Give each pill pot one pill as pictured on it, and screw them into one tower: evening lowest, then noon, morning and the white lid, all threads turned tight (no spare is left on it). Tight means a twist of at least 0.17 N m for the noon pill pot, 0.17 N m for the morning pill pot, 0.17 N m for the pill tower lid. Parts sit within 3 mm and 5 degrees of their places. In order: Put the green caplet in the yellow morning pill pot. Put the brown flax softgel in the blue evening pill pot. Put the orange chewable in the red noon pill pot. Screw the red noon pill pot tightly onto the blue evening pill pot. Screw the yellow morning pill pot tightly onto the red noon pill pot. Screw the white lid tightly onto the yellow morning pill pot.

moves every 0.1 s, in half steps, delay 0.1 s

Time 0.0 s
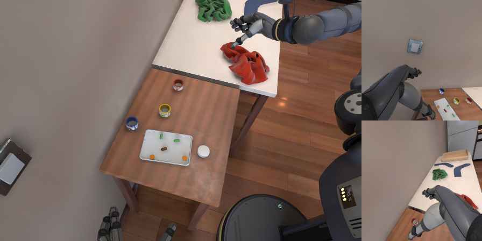C558 R550618407421561508513503599096t515488623i521606624m504606625r487607622l472604602e662587397 L487621265506555583597517482096t515512623i521394624m504394625r487393622l472396602e555648177

hold
B505500495
B518500482
R498502501 B534499465
L489506506 B546498453
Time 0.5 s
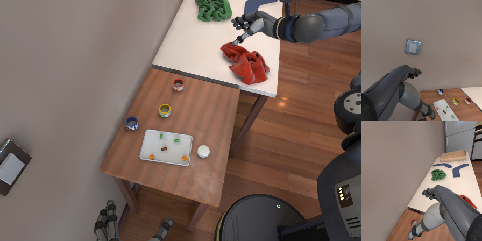C558 R551618411421560512518503598096t515488623i521606624m504606625r487607622l472604602e661587396 L481620272510555583596517477096t515512623i521394624m504394625r487393622l472396602e543648181

B548498452
R496502504 B542498460
B528499473
hold
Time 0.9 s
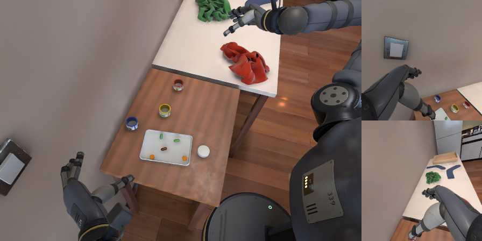C558 R548619424424561521529503596096t515488623i521606624m504606625r487607622l472604602e658587394 L462621295521555581592516465096t515512623i521394624m504394625r487393622l472396602e515648196

R508494494 L510494493
hold
hold
hold
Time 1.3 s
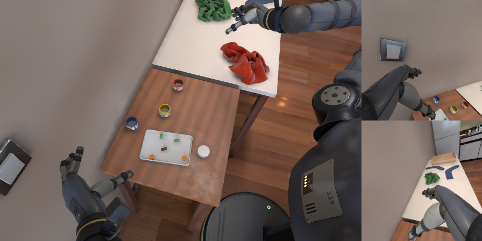C558 R549618422424561522529503596096t515488623i521606624m504606625r487607622l472604602e658587395 L464620294520555581592517466096t515512623i521394624m504394625r487393622l472396602e515648196

L496502502
hold
hold
hold
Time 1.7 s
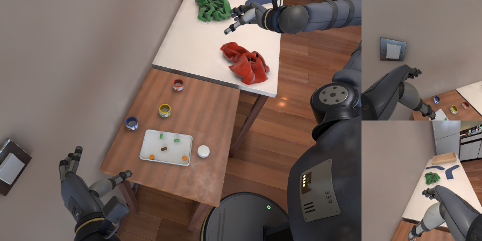C558 R549618423424561522529503596096t515488623i521606624m504606625r487607622l472604602e658587395 L463621294520555581592517466096t515512623i521394624m504394625r487393622l472396602e515648196

hold
hold
Ri499500500m500490500r500497501
Ri497500500m500466493r500476499l501488505
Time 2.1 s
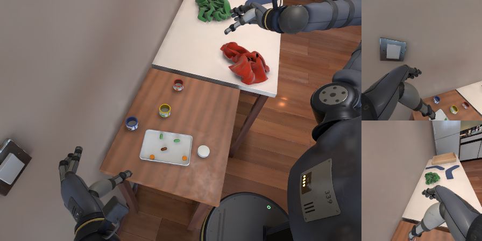C558 R549618423424561522529503596096t515488623i521606624m504604625r487606622l472604602e658587395 L463621294520555581592517466096t515512623i521394624m504394625r487393622l472396602e515648196

Ri495500500m501446471r501442481l505457504
Ri495500500m502453457r502442455l507438480
Rm501475463r503465451l505452456
Rm501493482l502481459
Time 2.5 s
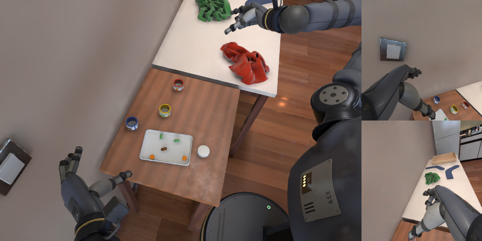C558 R549618423424561522529503596072t515488623i515605624m505545584r490540580l478540583e658587395 L463621294520555581592517466096t515512623i521394624m504394625r487393622l472396602e515648196

Rm501498493l500499478
Rm500500495l500502494
Rm500500496r500501496l501501496
hold
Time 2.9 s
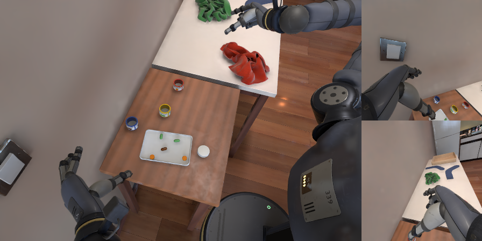C558 R549618423424561522529503596072t515488623i515605624m506544575r490540568l479539560e658587395 L463621294520555581592517466096t515512623i521394624m504394625r487393622l472396602e515648196

Rr500500498
Rr500500499 Li501500500r500508501l500501501
Li502500500m501500500r500538496l502520507
Lm502500500r502562471l505552498
Li502500500r503551451l507561471
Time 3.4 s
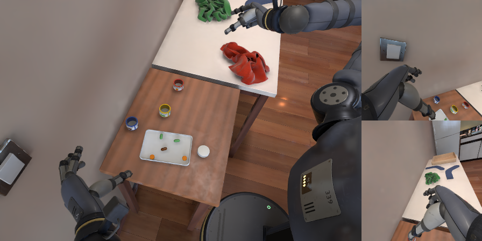C558 R549618423424561522529503596072t515488623i515605624m506544575r490540566l479539559e658587395 L463621294520555581592517466096t515512623i523395624m505394625r487436614l474423609e515648196

Lr503524453l505539452
Lr501504474l502512465
Ll500499484
hold
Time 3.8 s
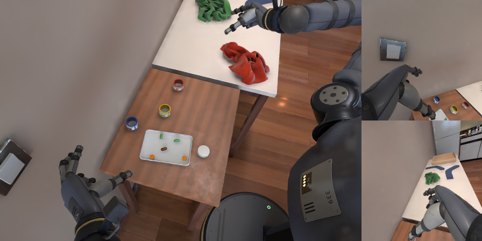C558 R549618423424561522529503596072t515488623i515605624m506544575r490540566l479539559e658587395 L463621294520555581592517466096t515512623i524395624m506394625r490460567l479462563e515648196

Ll500499497
hold
R500500500497500500500t500504501i500491502
R497504497485500502500t500512502i500483499
R496508496468502506500t500511501i500484497
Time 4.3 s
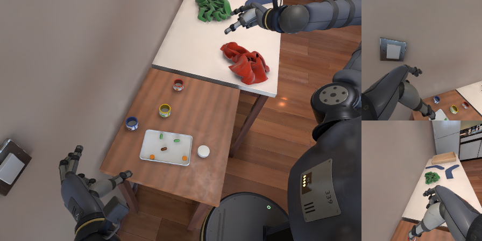C558 R549619423423562519529508595061t515493624i515595625m506544575r490540566l479539559e658588395 L463621294520555581592517466096t515512623i524395624m506394625r490460566l478461560e515648196

R491512495451504509500t500511499i500488489
R490516493438508511500t500509493i501488484
R488518492433512511500t500511487i501490488
R488518492434514510500t500511484i501490494
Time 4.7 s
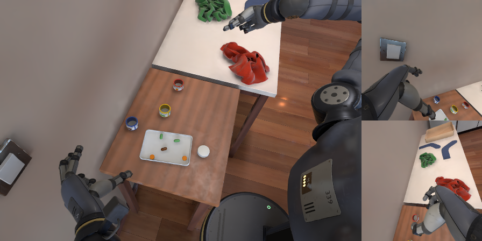C558 R546622420419559498533548581037t516509618i516577609m506544575r490540566l479539559e656591398 L463621294520555581592517466096t515512623i524395624m506394625r490460566l478461560e515648196

R488520489434516510500t501512489i501496499
R488520486435520508500t500509495i500499499
R488522486435524505500i501494498m500500498r500500499l500500499
R488522486435526505500t500501499i500497500m500500499r500500499l500499500
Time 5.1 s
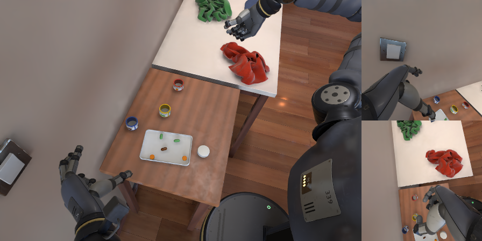C558 R544626417414549484538581544022t516521607i517571607m506544574r490540566l479539559e653595402 L463621294520555581592517466096t515512623i524395624m506394625r490460566l478461560e515648196

R487524485438528505500t501502499r499500500l500500501
R485522484439530504500t501502499m500500501r500500501l500500501
R485524481439534504500t501503500i500499500
R484524479442534504500t500508498i501492497m500500499r500500498l500500498
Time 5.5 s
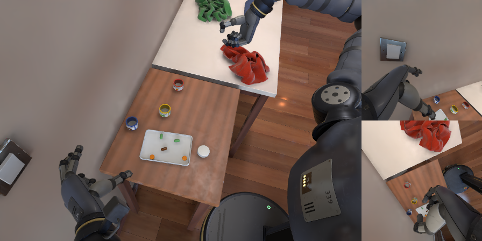C558 R540631414409538484539592494018t517523606i517569608m506543574r490540567l479539560e650598405 L463621294520555581592517466096t515512623i524395624m506394625r490460566l478461560e515648196

R482526478442536504500t500501500i500501500m500500501r500500499l501500500
R484526477442538504500i500503501m500500501
R482528475443540502500m500500501r500500501l500500501
R481528474446540502500
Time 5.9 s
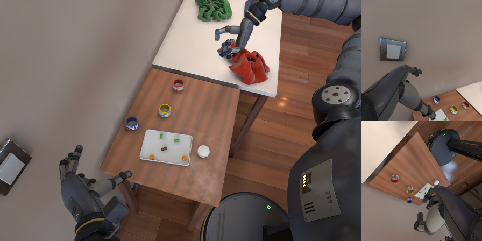C558 R536636409405531496528580447017t517525606i517569608m506543575r490540566l479539559e650600405 L463621294520555581592517466096t515512623i524395624m506394625r490460566l478461560e515648196

R478530471448542503500
R479530470448544503500
R478530468448546503500
R475532468449546505500
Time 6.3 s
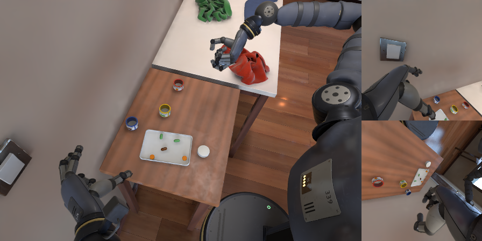C558 R531642404406531516503552415017t517524606i517570608m506543575r490540566l479539560e651600405 L463621294520555581592517466096t515512623i524395624m506394625r490460566l478461560e515648196

R472534466451546503500
R470534464451548503500
R469536463452548505500
R466536460453548503500
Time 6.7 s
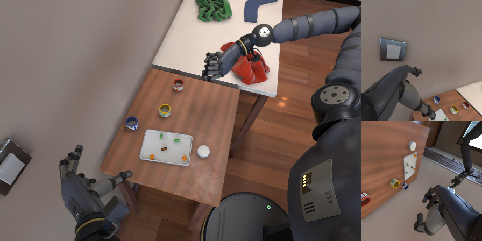C558 R525650397415538535470518406017t517524606i517570608m506543575r490540566l479539560e647600407 L463621294520555581592517466096t515512623i524395624m506394625r490460566l478461560e515648196

R463536460455550502500
R460538458453550500500
R459540456453550500500
R456542456453550498500
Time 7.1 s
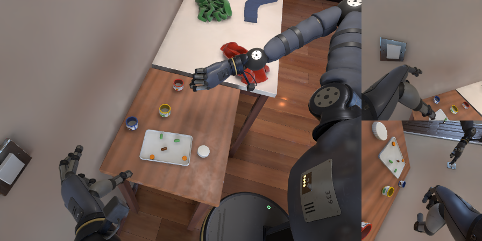C558 R517659389430553548437487423017t517524606i517570608m506543575r490540566l479539560e632601413 L463621294520555581592517466096t515512623i524395624m506394625r490460566l478461560e515648196

R454544458454550493500
R454548458454550490500
R452552455453548486500
R447556451453546483500
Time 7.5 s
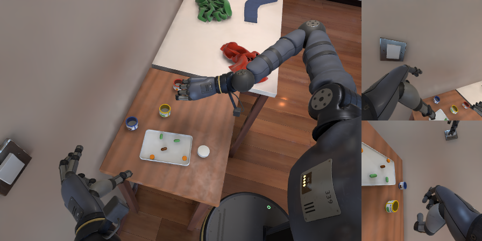C558 R508671380453575547414472459017t517524606i517570608m506543575r490540566l479539560e615635417 L463621294520555581592517466096t515512623i524395624m506394625r490460566l478461560e515648196

R444560446451544479500
R441566443449540475500e390614442
R440572442449534472500e399586439
R440576444452528469500e410566438
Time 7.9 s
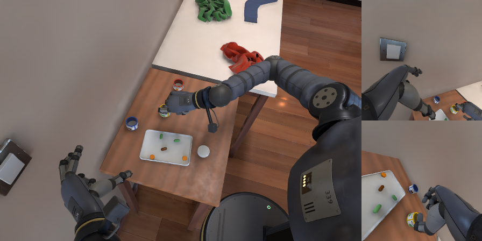C558 R497686367480595525402480496017t517524606i517570608m506543575r490540566l479539560e593661406 L463621294520555581592517466096t515512623i524395624m506394625r490460566l478461560e515648196

R452574455458522472500
R465566470465514476500
R482548487478508485500
R493528496490504493500
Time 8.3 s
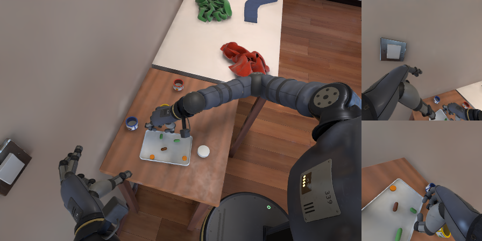C558 R490700359500600501401499510017t517524606i517570608m506543575r490540566l479539560e582669397 L463621294520555581592517466096t515512623i524395624m506394625r490460566l478461560e515648196

R500514500
hold
hold
hold
hold
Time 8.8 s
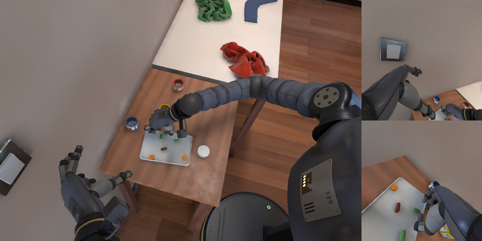C558 R490702359500600500401500511017t517524606i517570608m506543575r490540566l479539560e582669396 L463621294520555581592517466096t515512623i524395624m506394625r490460566l478461560e515648196

R501504499500498500500t500505500i500495500
R503510497500496500500
R503516497500494500500i500495500
R503518497500494500500t501502500i501495500
R501518499i501495500
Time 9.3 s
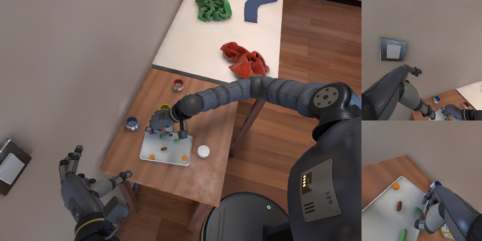C558 R490704358500600500400500507010t517529606i517565608m506543574r490540566l479539560e584670396 L463621294520555581592517466096t515512623i524395624m506394625r490460566l478461560e515648196

R501514499t500502500i500495500
R501508499t500503500i500495500
Rt500504500i501495500
Rt500504500i501495500
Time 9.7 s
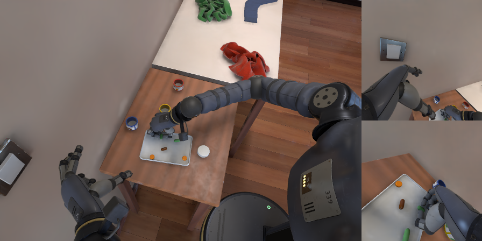C558 R490707358500600500400500507004t518532606i518558608m506543574r490540566l479539560e584671396 L463621294520555581592517466096t515512623i524395624m506394625r490460566l478461560e515648196

Rt500503500i501495500
Rt500499499i500499499
Rt500502498i500497497m500500498r500501498l500500498
R500498500m500500497r500500497l501500497
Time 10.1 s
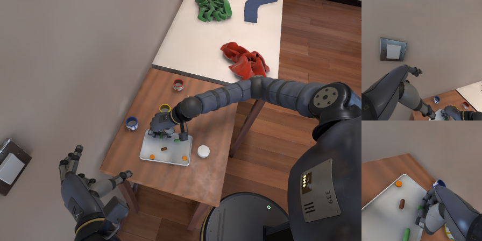C558 R490706358500600500400500507001t517533606i519555608m506543574r490540566l479539560e584671396 L463621294520555581592517466096t515512623i524395624m506394625r490460566l478461560e515648196

R500490500i500497499m500500497r500500497
R500480506t501503499m500500497r500500497l501501497
R503470530500504500500m500500497r500500497
R504464558500510500500m500500497r500500497l500500498
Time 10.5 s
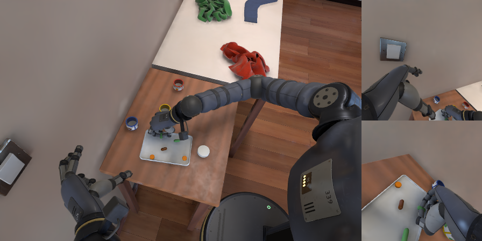C558 R491704359501600500400501507000t518534606i519555608m506543570r490540562l479540556e584669398 L463621294520555581592517466096t515512623i524395624m506394625r490460566l478461560e515648196

R508464589500512500500t500503498m500500497r500501497l500500498
R511468606500512500500
R512478601500512500500m500501498l500501499
R510488583500510500500
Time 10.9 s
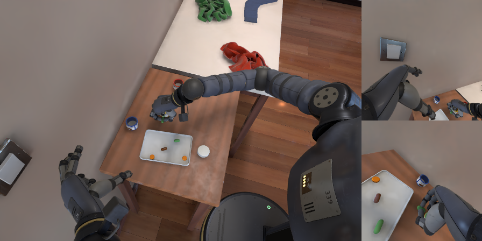C558 R492697378500600500401500516000t518534606i519555608m506544567r490541559l479540553e591662405 L463621294520555581592517465096t515512623i524395624m506394625r490460566l478461560e515648196

R506504549500508500500
R501514520
R500512503
hold
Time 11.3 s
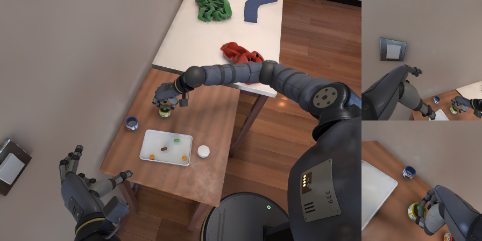C558 R493698387500600500402500520000t518534606i519555608m506544566r490541559l479541553e594660406 L463621294520555581592517466096t515512623i524395624m506394625r490460566l478461560e515648196

hold
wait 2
R500500500500498500500t500501499i500499499
Rt500500499i500499500
R500500500500498500500t500498500i500501500
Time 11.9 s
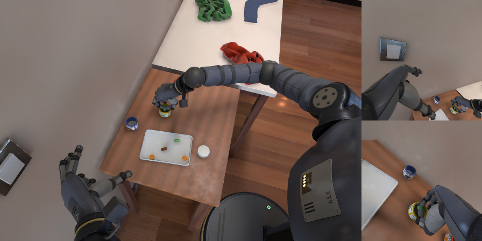C558 R493698387500600500402500519000t518534606i519555608m506544566r490541559l479541553e594660406 L463621294520555581592517466096t515512623i524395624m506394625r490460566l478461560e515648196

R500498500t500497501i500503500
R500490500500502500500t500495502i499505500
R500480497500510500500t499492500i498511500m500500502r500500502l500500502
R499464486500528500500t499492500i498512500m500499505r500499504
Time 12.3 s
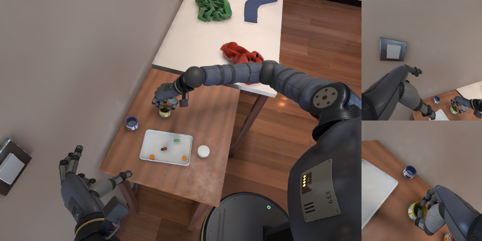C558 R493697387500600500402500520007t518530608i518559608m506544566r490541559l479541553e593660406 L463621294520555581592517466096t515512623i524395624m506394625r490460566l478461560e515648196

R499454472500546500500t499496500m500500506r500499504
R499462450500560500500t500499500m500500505r500500504l500500502
R499480431501568499500i500501500m500500503r500500502
R498500411501570499500t500500499r500500502l500500502e411542428
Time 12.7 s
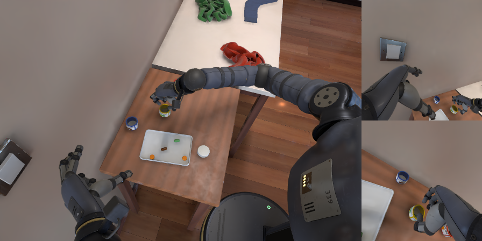C558 R493689380500600499415500553018t517524607i517570608m506544573r490540564l478541556e582666399 L463621294520555581592517466096t515512623i524395624m506394625r490460566l478461560e515648196

R499512401501568499500m500500501r500500502l500500502e410540414
R502516415503552500500l501498503e431530425
R502514433500532500500e450504459
R501514446500522500500l500499501e451450506
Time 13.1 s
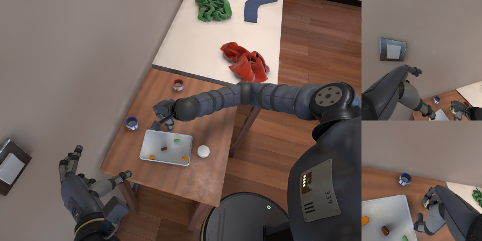C558 R493691361500600500445500584018t517524606i517570608m506544574r490540566l479539559e567671386 L463621294520555581592517466096t515512623i524395624m506394625r490460566l478461560e515648196

R502516453500522500500e443414526
R504518457500524497500e444414516
R504528449499526499500e443436491
R503536443499526499500e444454472
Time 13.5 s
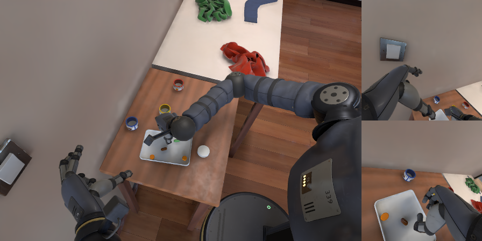C558 R494695351500600500460500592018t517524606i517570608m506544574r490540566l478539559e555655388 L463621294520555581592517466096t515512623i524395624m506394625r490460566l478461560e515648196

R504536460499518499500e464478475
R501526484500510500500e484490488
R501514499e496496496
R500504500
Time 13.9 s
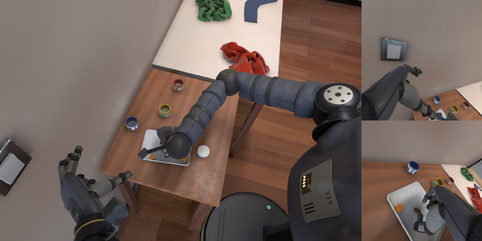C558 R494702345500600501471499596018t517524606i517570608m506544574r490540566l478539559e550651384 L463621294520555581592517466096t515512623i524395624m506394625r490460566l478461560e515648196

hold
hold
hold
hold
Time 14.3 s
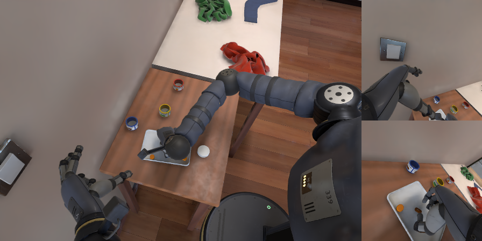C558 R494702344500600500471500596018t517524606i517570608m506544574r490540566l478539559e550652384 L463621294520555581592517466096t515512623i524395624m506394625r490460566l478461560e515648196

R501504501t500503500i500496500
R501510501500498500500t500505500i500495500e499492504
R500516500500496500500i500495500e497488506
R500518500i501495500e497490503
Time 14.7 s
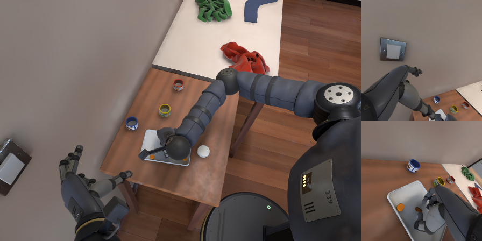C558 R494704345500600500470500595012t517528606i517565608m506544574r490540566l478539559e550650385 L463621294520555581592517466096t515512623i524395624m506394625r490460566l478461560e515648196

R501518501i501495500
R501512501t501502500i501495500
R500506500t500503500i500495500
Rt500504500i500495500
